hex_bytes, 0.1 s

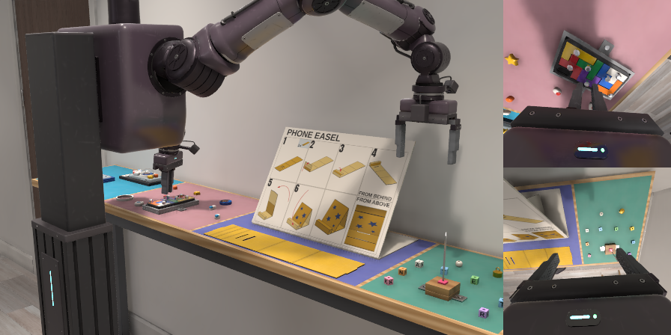R 376 226 1196, 0 100 0, 71 0 -70, 110. L -278 430 1737, -10 99 3, -36 0 -93, 16. Base. Camera 1285, 0 20 98, 100 1 0

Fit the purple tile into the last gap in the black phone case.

8008008008008008000007CF81272A8047FA8017D3800800800
